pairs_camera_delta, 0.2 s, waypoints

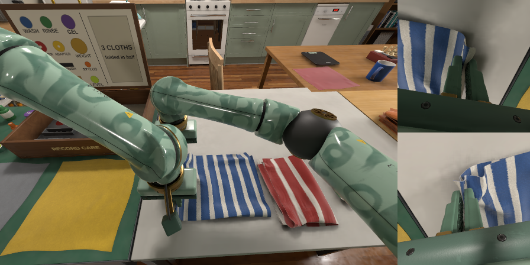R -58 65 502, 3 70 72, 100 -3 -2, 5. L -57 171 399, 3 68 73, -100 3 1, 7. Base. Head 0 46. Camera 1216, 0 -70 -72

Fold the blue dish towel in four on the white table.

R: position x=+14 y=-10 z=-11 rotation rx=-0.2 ry=+0.4 rz=-0.1 grip=-5 | L: position x=+15 y=-11 z=-11 rotation rx=-0.2 ry=+0.6 rz=-0.6 grip=-2 | base forward=+0 left=+0 turn_left=+0.0
